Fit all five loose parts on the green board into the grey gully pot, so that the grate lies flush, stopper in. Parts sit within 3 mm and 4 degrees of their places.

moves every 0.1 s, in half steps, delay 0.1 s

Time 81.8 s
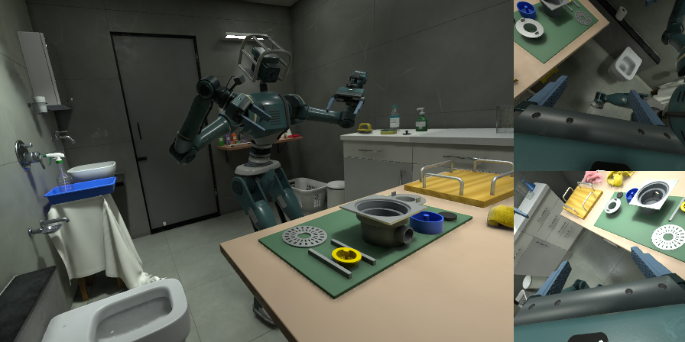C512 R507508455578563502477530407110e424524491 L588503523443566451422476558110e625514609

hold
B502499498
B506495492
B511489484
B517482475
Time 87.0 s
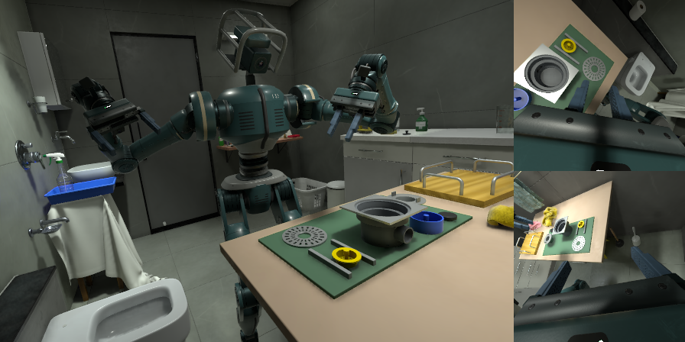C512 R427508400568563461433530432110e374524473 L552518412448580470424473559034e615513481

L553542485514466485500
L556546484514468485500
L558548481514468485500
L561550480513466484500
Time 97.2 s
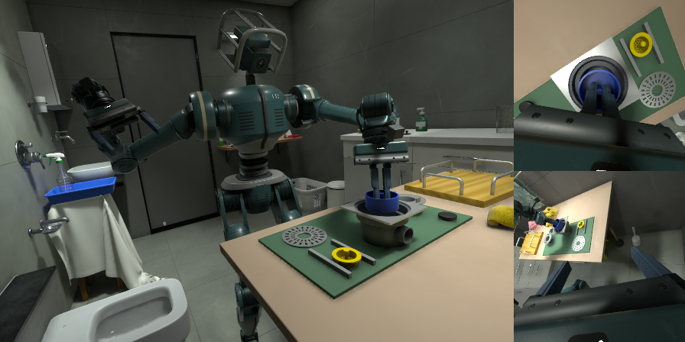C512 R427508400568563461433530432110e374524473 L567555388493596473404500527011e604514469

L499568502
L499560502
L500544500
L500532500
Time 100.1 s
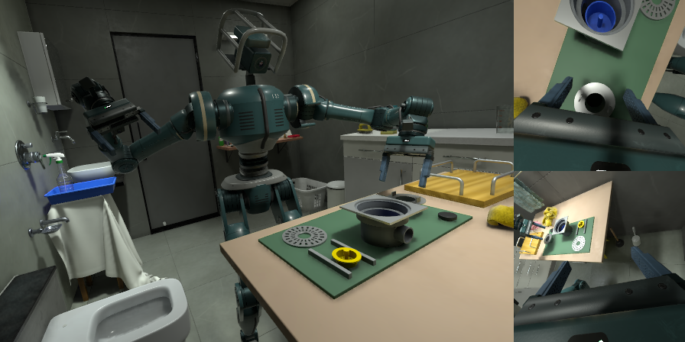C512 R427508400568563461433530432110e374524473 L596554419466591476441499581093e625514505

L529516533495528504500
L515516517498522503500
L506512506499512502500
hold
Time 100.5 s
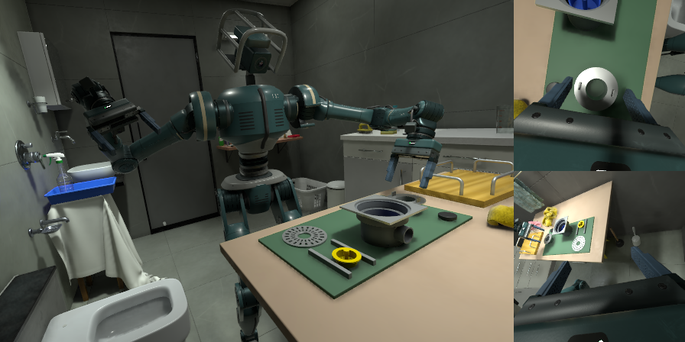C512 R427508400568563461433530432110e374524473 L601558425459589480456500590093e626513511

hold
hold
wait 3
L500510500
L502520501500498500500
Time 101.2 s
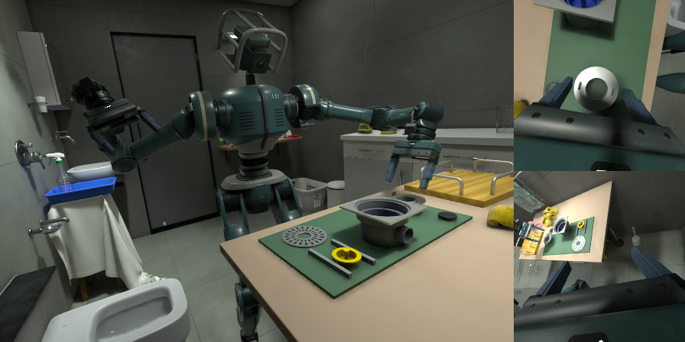C512 R427508400568563461433530432110e374524473 L601558425459589480457500590093e626514511

L502528501
L503528499
L501526498
L500524500500500500480
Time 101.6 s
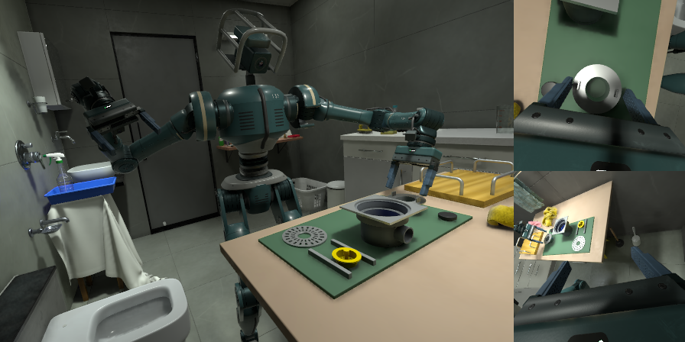C512 R427508400568563461433530432110e374524473 L601563425459589480456500590093e626515511

L500516500
hold
hold
L498486499500494500500
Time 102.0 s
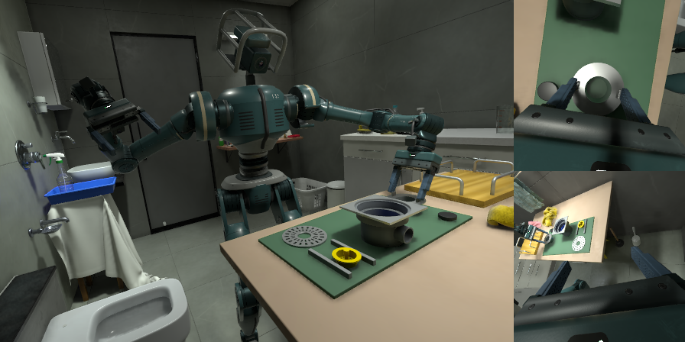C512 R427508400568563461433530432110e374524473 L601566425459589480456500590078e626516511

L494470494500488500500
L483450479500480500493
L470438466500472500504
L458434455500468500500
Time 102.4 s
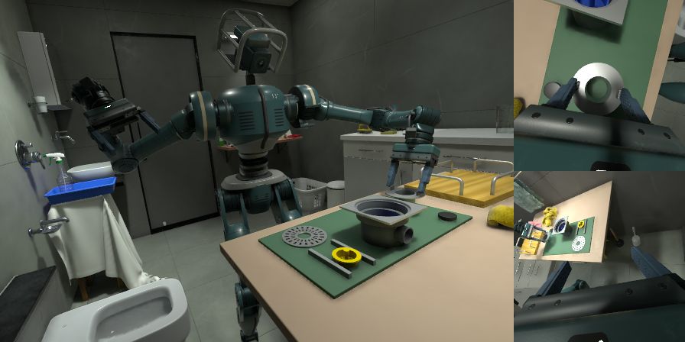C512 R427508400568563461433530432110e374524473 L599559422461589476446500584078e626515511

L452434449500468500500
L450438445498468499500
L449444443498468499500
L448458444500466500500
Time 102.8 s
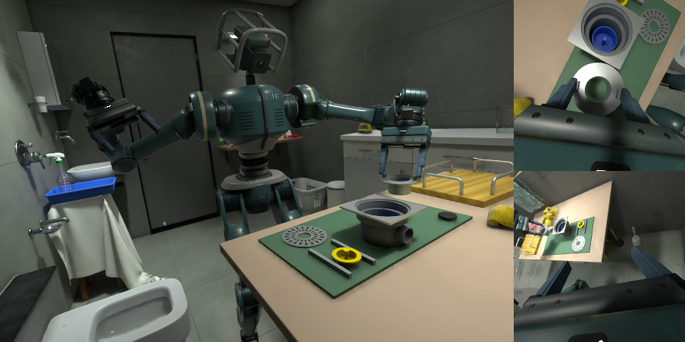C512 R427508400568563461433530432110e374524473 L589546412469589467428500570078e625513502

L448472444500464500500
L445488442500464500500
L444496439500468500500
L446500443500470500500
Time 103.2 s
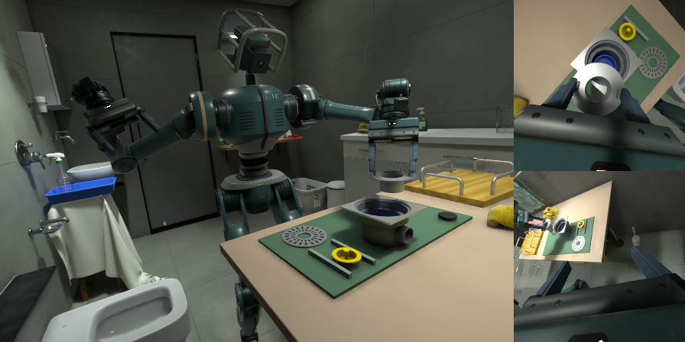C512 R427508400568563461433530432110e374524473 L578541400478589461413500550078e620512489

L452502449498474499500
L463514459497478501500
L472528470499484502500
L485536486500490500500
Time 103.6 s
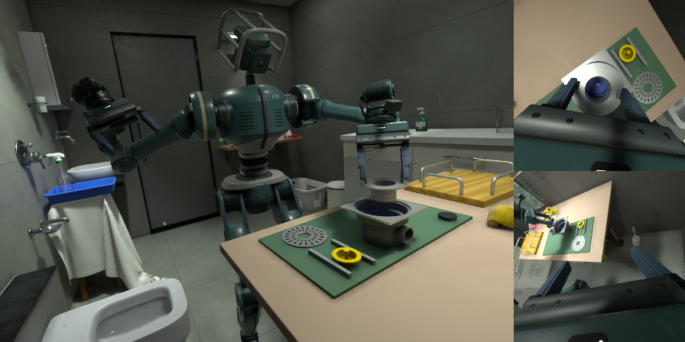C512 R427508400568563461433530432110e374524473 L568543390485589457406500533078e612513477

L496532495
L500520500
hold
hold
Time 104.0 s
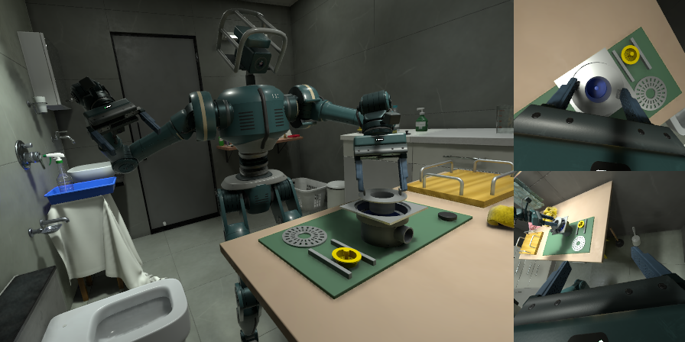C512 R427508400568563461433530432110e374524473 L567548388486589457405500531078e610516476

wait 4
L502510501
L501522503
L501534503
L500536500
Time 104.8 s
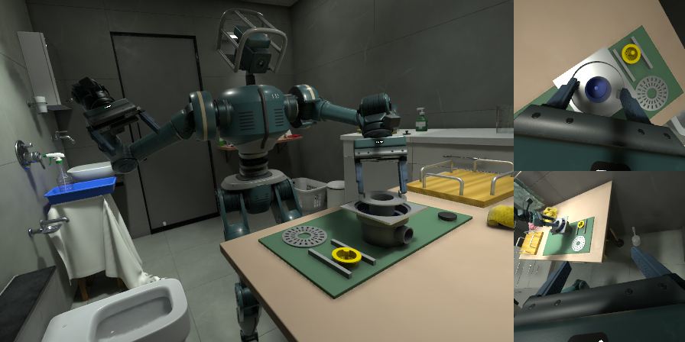C512 R427508400568563461433530432110e374524473 L567550388486589457405500531078e610517477

L500534500
L499528502
L499524502
L500522500
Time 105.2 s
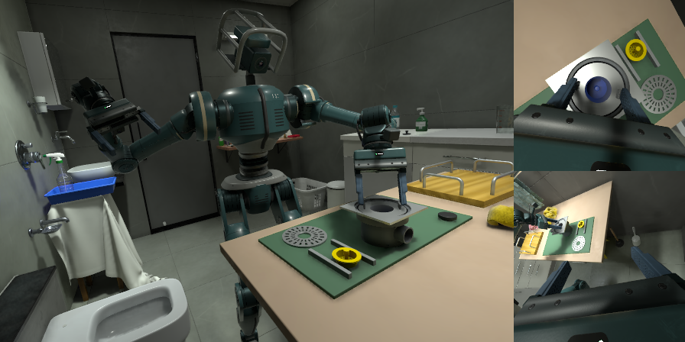C512 R427508400568563461433530432110e374524473 L567557389486589457405500531078e610520478

L500514500
L500508500500500500510
L500502500500500500503
hold
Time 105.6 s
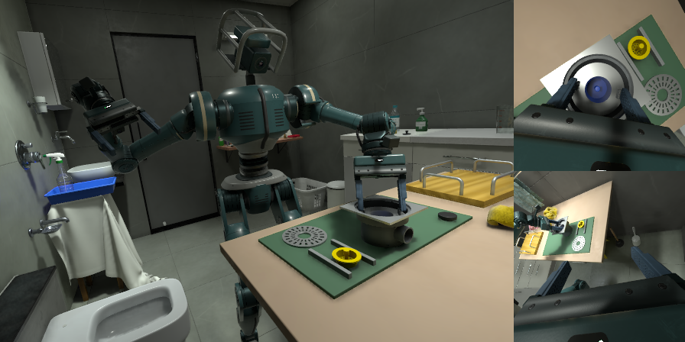C512 R427508400568563461433530432110e374524473 L567560389486589457405500531078e609521478

hold
L500500500
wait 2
L500484500
L498470499
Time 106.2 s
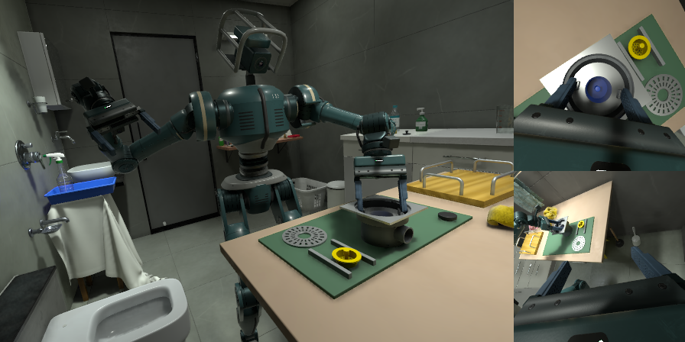C512 R427508400568563461433530432110e374524473 L567561389486589457405500531081e609521478

L494460494498496499500
L488464490498488499460
L481476485496478499460
L476490482494468498460
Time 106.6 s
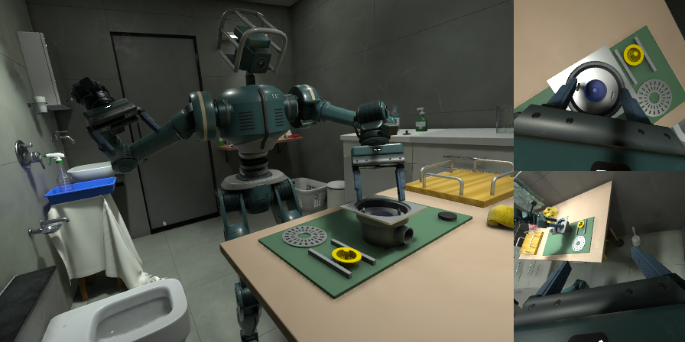C512 R427508400568563461433530432110e374524473 L565553387489589455403501525073e609518476

L470500476492464497460
L462500470492464497462
L455500463494464498500
L448500459494464498500
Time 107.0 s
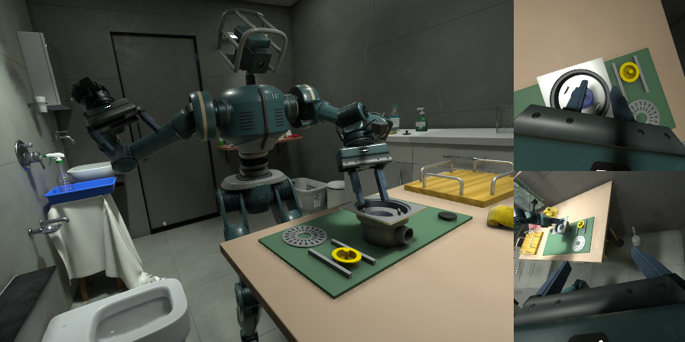C512 R427508400568563461433530432110e374524473 L559553382502586450400502500037e603519470

L448500456492464497500
L448502459492464497500
L451504461492464497500
L455506466491464499500
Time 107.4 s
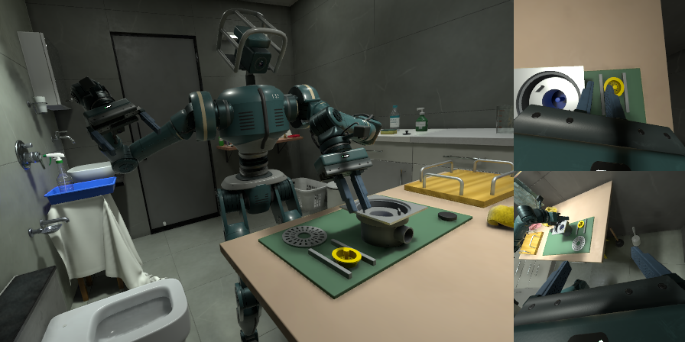C512 R427508400568563461433530432110e374524473 L548553373517584448404503473022e588519459

L465510473491464499500e434488469
L475514479492464497500e441482473
L483522486492464497500e447484479
L488532492493464500500e452490485
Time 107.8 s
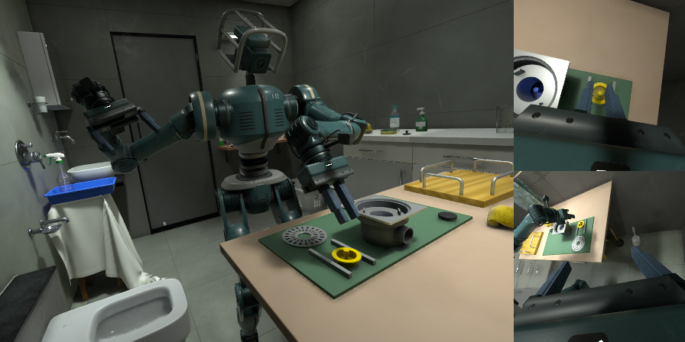C512 R427508400568563461433530432110e374524473 L541556367531581451414502449022e574517452

L496536495493468500500e460490488
L499532497494476498500e468492491
L498520499497486498500e481494497
hold
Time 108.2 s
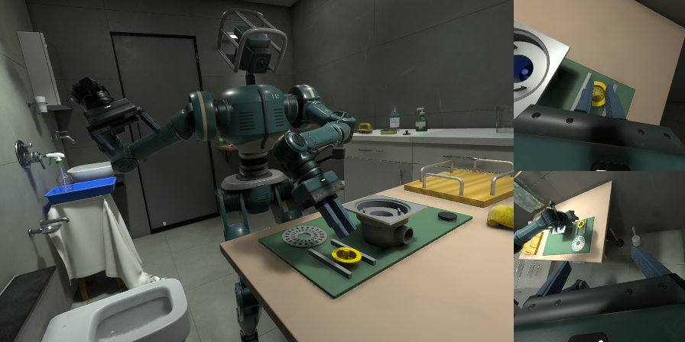C512 R427508400568563461433530432110e374524473 L540563366542579455427500432022e565515449

hold
hold
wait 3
L500510500
L500522500e497502501
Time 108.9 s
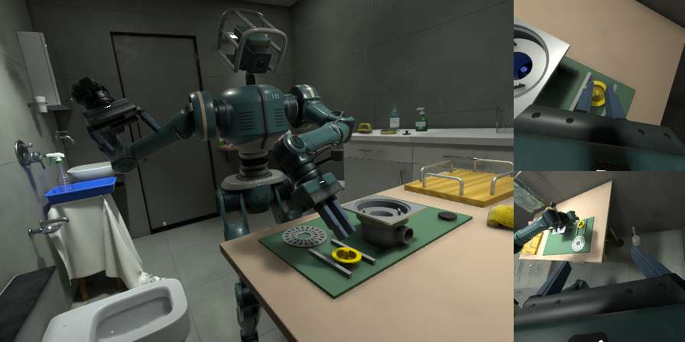C512 R427508400568563461433530432110e374524473 L540563366542579455427500431022e563514449

L500532500e497500501
L500532500e494504501
L500530500
L500526500500500500486
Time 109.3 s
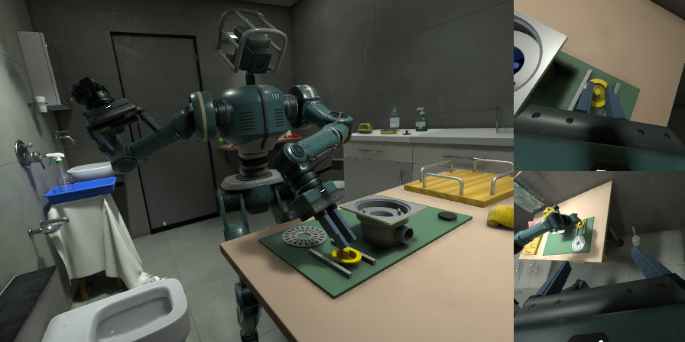C512 R427508400568563461433530432110e374524473 L540569366543579455427500431022e563515449

L500516500
hold
hold
hold
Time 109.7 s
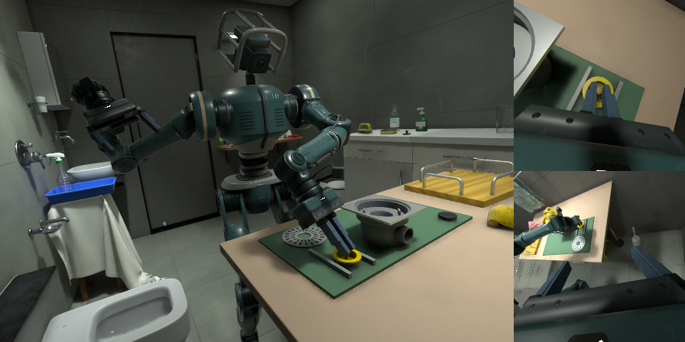C512 R427508400568563461433530432110e374524473 L540572366543579455427500431011e561516449

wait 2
L502486501502504501500
L505468503502508501500
L513440509500512500500
L521422516500514500500
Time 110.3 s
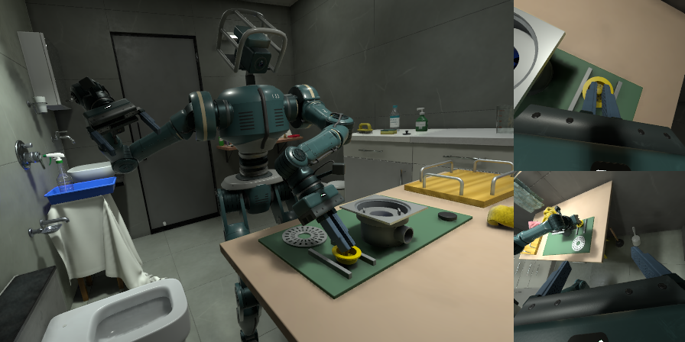C512 R427508400568563461433530432110e374524473 L540569367541579454425500433011e564515449

L529412521500516500500
L536412526500518500500
L544422531500520500500
L555440541502524501500
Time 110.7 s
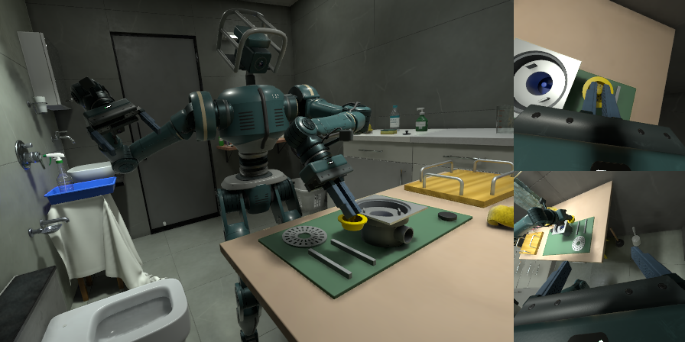C512 R427508400568563461433530432110e374524473 L545552371535579449418500443011e579508452

L566470548502524501500
L575496554500520500500
L569514552500516500500
L558518543500514500500
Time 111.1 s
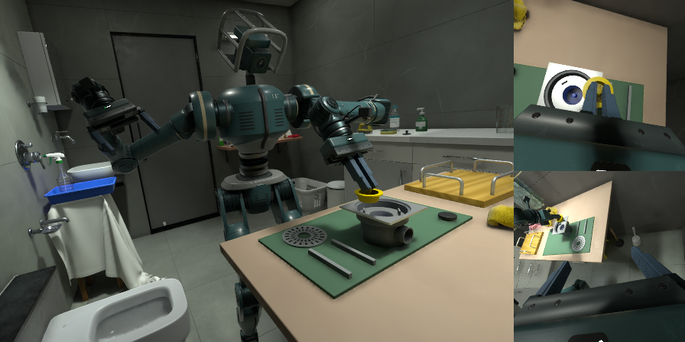C512 R427508400568563461433530432110e374524473 L559544381527579444410500457011e599505462

L541522529502512501500
L524524518503510499500
L512516508
L503506502500502500500
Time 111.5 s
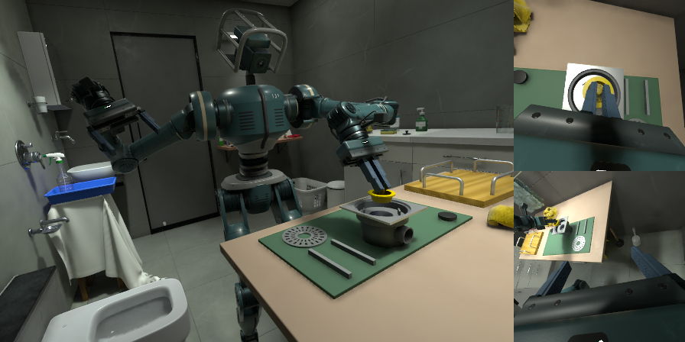C512 R427508400568563461433530432110e374524473 L568548388521579442406500465011e610507472

hold
hold
hold
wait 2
L497518501
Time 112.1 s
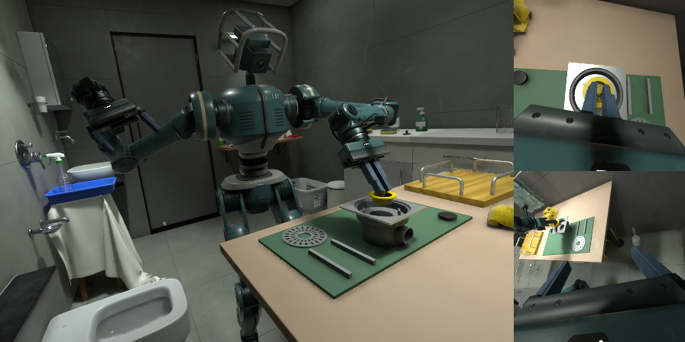C512 R427508400568563461433530432110e374524473 L568549388521579442406500466011e610507473

L497534501
L497544501
L500540500
L499536502
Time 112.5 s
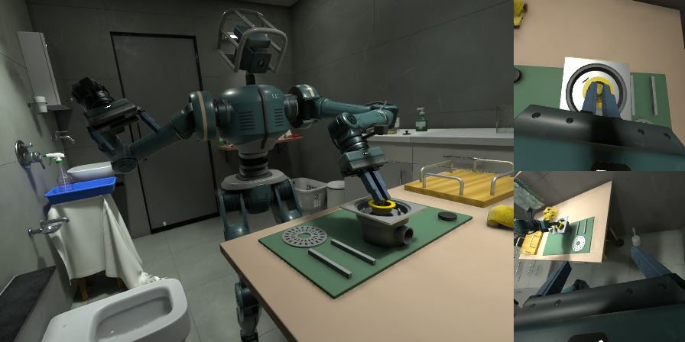C512 R427508400568563461433530432110e374524473 L568556388521579442406500466011e610510473

L500528500
L500520500
L500510500500500500508
L500504500
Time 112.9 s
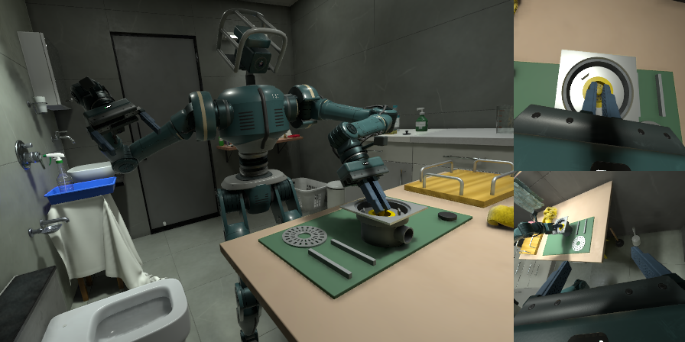C512 R427508400568563461433530432110e374524473 L568561388521579442406500466011e609513474

hold
hold
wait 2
L500484500e504484498
L497468501
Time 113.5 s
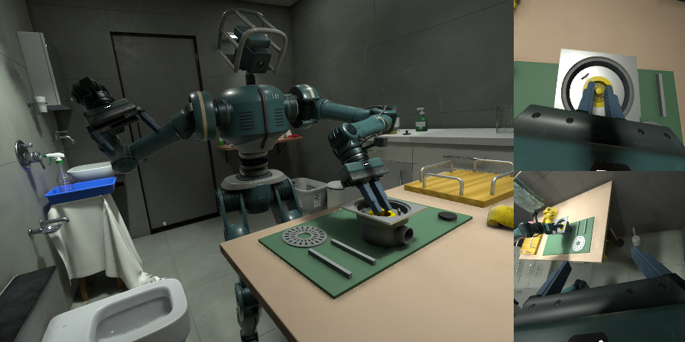C512 R427508400568563461433530432110e374524473 L568561388521579442406500466019e609513474

L483456503507506500500
L463460509516512501481
L441470514522514503500
L425482515524516504500
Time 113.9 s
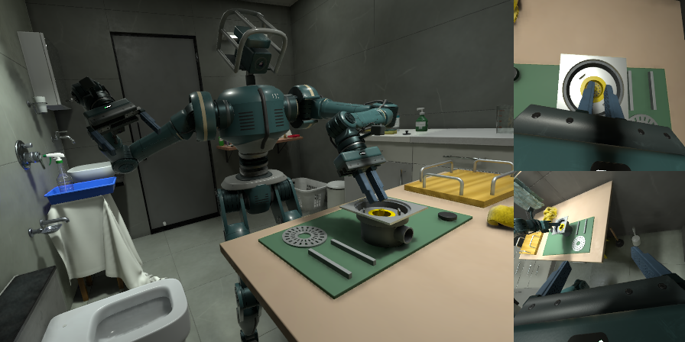C512 R427508400568563461433530432110e374524473 L564554389518582445405501470019e608508471

L416494519527520503500
L413500519529522503500
L415512521531522504500
L420524519531520504500
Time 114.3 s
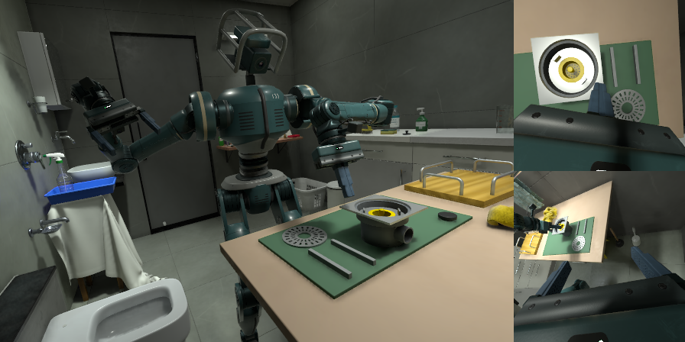C512 R427508400568563461433530432110e374524473 L547552393510591460401504484000e600506463

L427540517531522504500
L431550517531522504500
L434560517529520503500
L440564515527518503500
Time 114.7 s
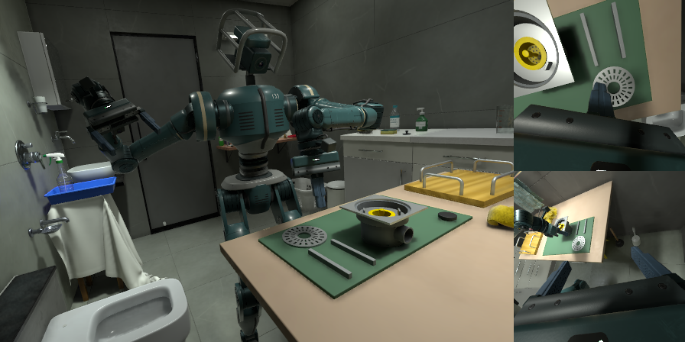C512 R427508400568563461433530432110e374524473 L532559397503598481400503501000e588508455

L457556510524516504500
L478540505518514502500
L492520502511508502500
hold
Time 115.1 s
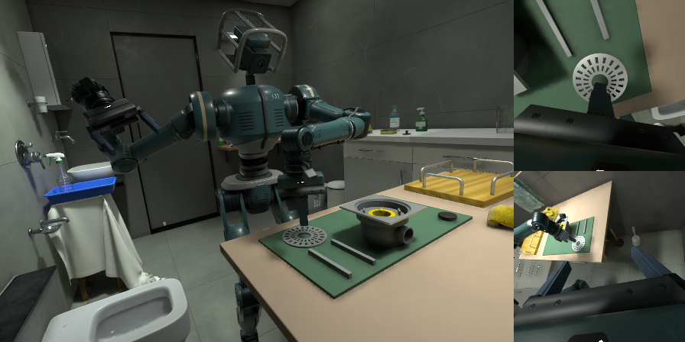C512 R427508400568563461433530432110e374524473 L522570399500600498401500513000e577513452

L500500500500500500500
hold
hold
hold
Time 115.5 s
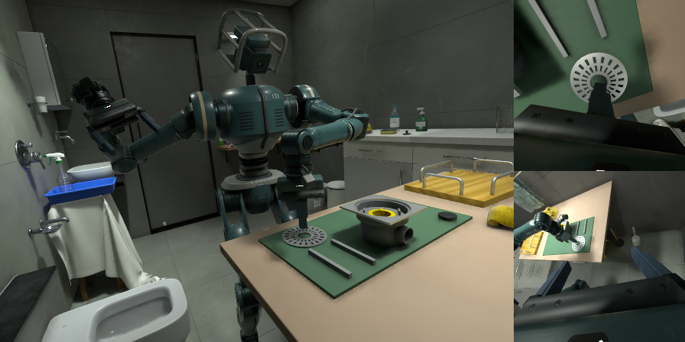C512 R427508400568563461433530432110e374524473 L522571399500600500401500514000e576513452

hold
L502508501
L502516501
L503524502
L503528502
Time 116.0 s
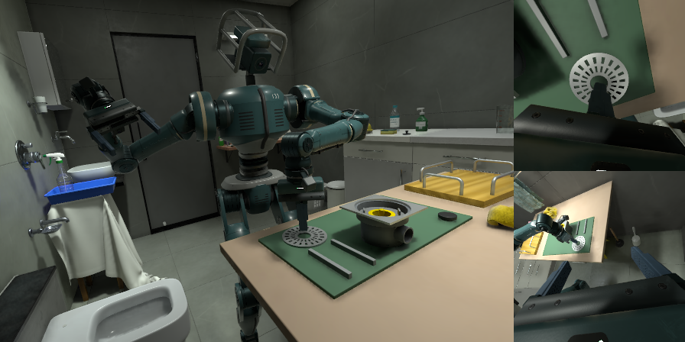C512 R427508400568563461433530432110e374524473 L522573399500600500401500514000e576514452

L502526501
L500520500500500500517
L500512500
L500506500
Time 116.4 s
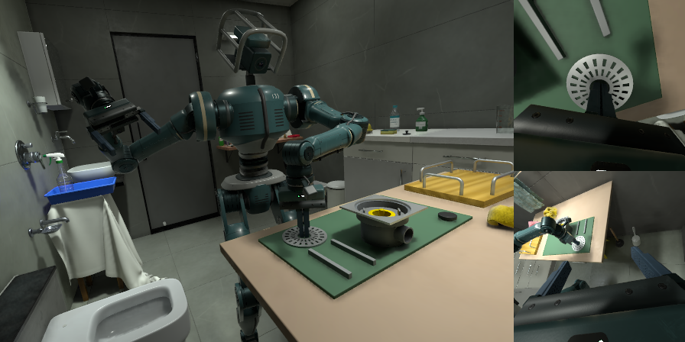C512 R427508400568563461433530432110e374524473 L522578400500600500401500514006e575516452

hold
hold
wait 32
L497488501
L500468500500498500500
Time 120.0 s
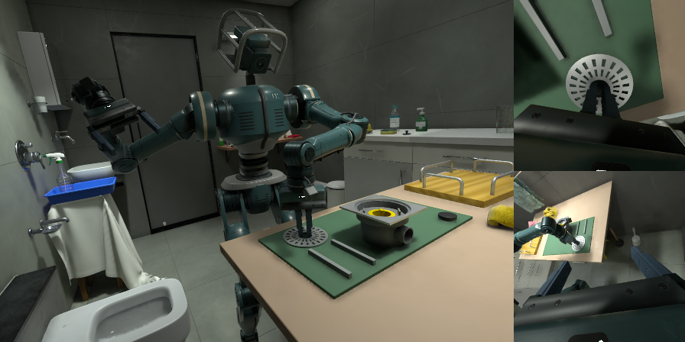C512 R427508400568563461433530432110e374524473 L523578400500600500401500514010e576516453

L509438497500494500500
L518418495500494500500
L529408493500494500500
L539410492500492500500
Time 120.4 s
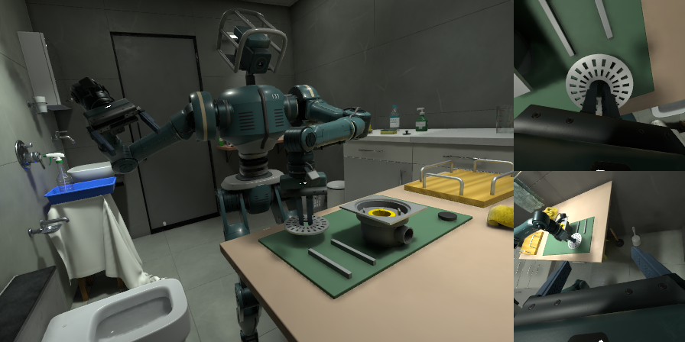C512 R427508400568563461433530432110e374524473 L524568399500600500401500511010e578511452

L558424488500492500500
L576446483500492500500
L590470480500492500500
L597488480500492500500
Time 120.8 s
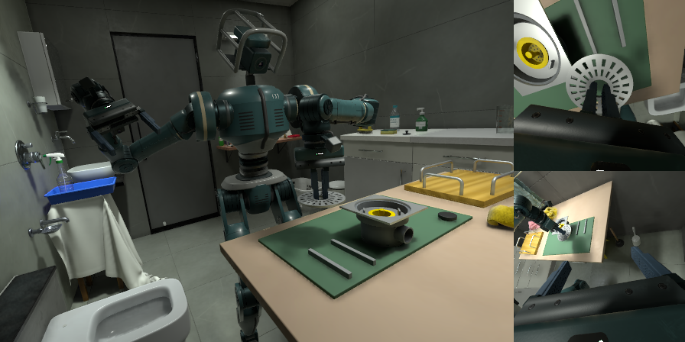C512 R427508400568563461433530432110e374524473 L536552396500600500400500506010e585503453

L600498479500494500500
L595504479500494500500
L584510481500494500500
L569514486501494498500
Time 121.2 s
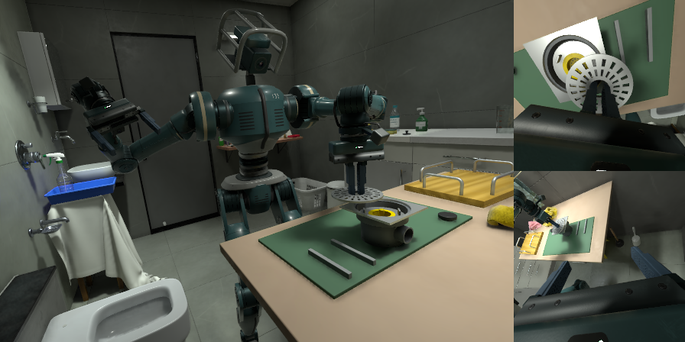C512 R427508400568563461433530432110e374524473 L556551392499600500400499501010e593502457

L547520490501494498500
L528524494
L511516498
hold
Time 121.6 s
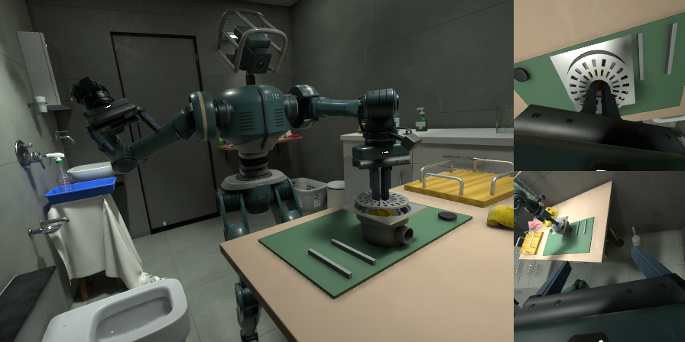C512 R427508400568563461433530432110e374524473 L567555389500600500400500497011e595503459

hold
hold
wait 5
L498506499
L497512501
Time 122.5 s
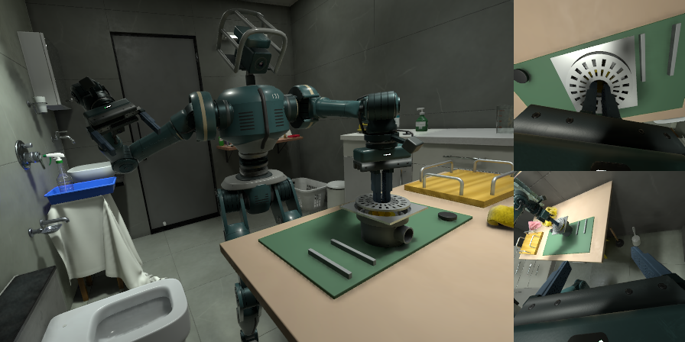C512 R427508400568563461433530432110e374524473 L568556389500600500400500497011e595503459

L499516502
L500514500
L501510498
L500506500
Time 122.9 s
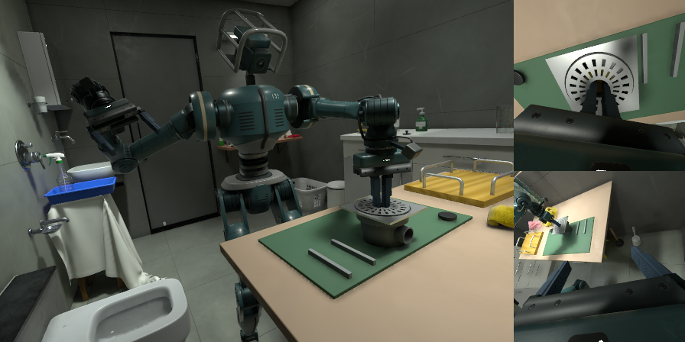C512 R427508400568563461433530432110e374524473 L567559389500600500400500497011e595505459

hold
hold
hold
L500502500500500500496
hold
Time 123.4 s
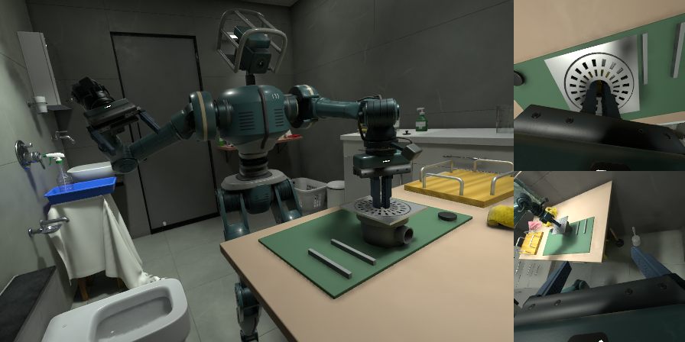C512 R427508400568563461433530432110e374524473 L567559389500600500400500497011e595505459

hold
hold
L500500500
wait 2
L502486501497498501500
L509474504492494497540
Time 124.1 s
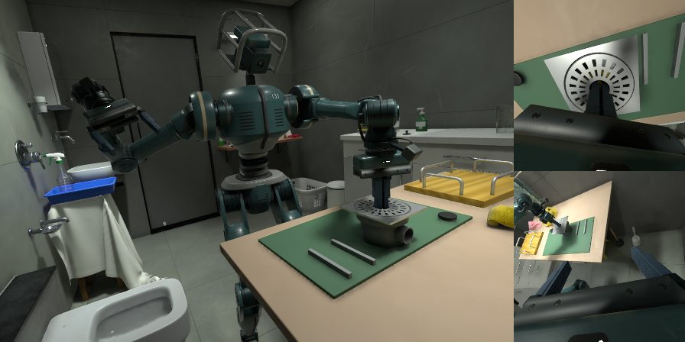C512 R427508400568563461433530432110e374524473 L567560389500600500400500497003e595505459

L532472509486490496540
L555480515481488497540
L571488520479488496540
L579496526477486495532
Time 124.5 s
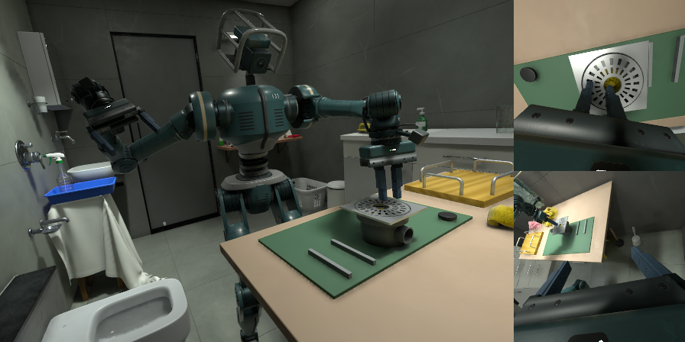C512 R427508400568563461433530432110e374524473 L575554392503599489401502490028e603504465

L586500525476484494500
L592502527474484495500
L594504528474484495500
L594510528476484494500
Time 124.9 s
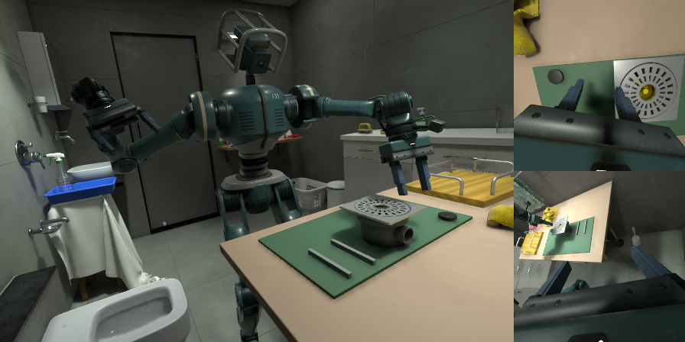C512 R427508400568563461433530432110e374524473 L594554397509595472402503478056e616504480

L589520528474484492500
L583530526474484492500
L574540522476484494500
L563548517477486495500
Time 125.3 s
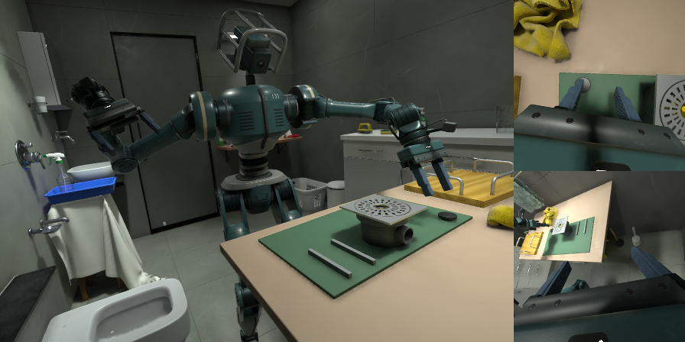C512 R427508400568563461433530432110e374524473 L612559403518588456406502466056e624507497

L542546513482490495500
L522534507486492496500
L506518502
L502508501497498501500
